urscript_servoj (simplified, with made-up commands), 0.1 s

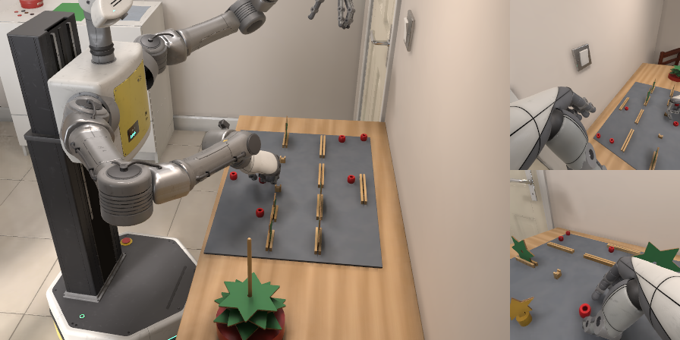R joints 75 72 -72 122 -108 40 -107, 522 -90 38, -12 49 -87, 97 23 0, 17, tips 15 27 134, 16 74 135, 7 47 80, -11 44 71. L joints 77 66 -18 81 106 -100 19, 639 331 350, -22 -37 -90, -86 52 0, 104, tips 9 10 133, 25 -112 135, 6 -113 135, -11 -113 131. Torso joints 530. Base. Camera 749 -1334 893, -16 82 -55, 98 19 -1
right: servoj([1.3039, 1.2634, -1.2622, 2.1241, -1.8851, 0.7045, -1.8740])
right: rq_move(212)
right: set_thumb([0.015, 0.027, 0.134])
right: set_index([0.016, 0.074, 0.135])
right: set_middle([0.007, 0.047, 0.080])
right: set_ring([-0.011, 0.044, 0.071])
left: servoj([1.3399, 1.1541, -0.3160, 1.4135, 1.8518, -1.7450, 0.3400])
left: rq_move(0)
left: set_thumb([0.009, 0.010, 0.133])
left: set_index([0.025, -0.112, 0.135])
left: set_middle([0.006, -0.113, 0.135])
left: set_ring([-0.011, -0.113, 0.131])
set_torso([0.530])
set_base([0.000, 0.000, 0.0000])

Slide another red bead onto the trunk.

right: servoj([1.2937, 1.2309, -1.2602, 2.1301, -1.9419, 0.7196, -1.8236])
right: set_middle([0.007, 0.047, 0.079])
right: set_ring([-0.011, 0.044, 0.072])
left: set_middle([0.007, -0.113, 0.135])
set_base([0.000, 0.000, -0.0001])
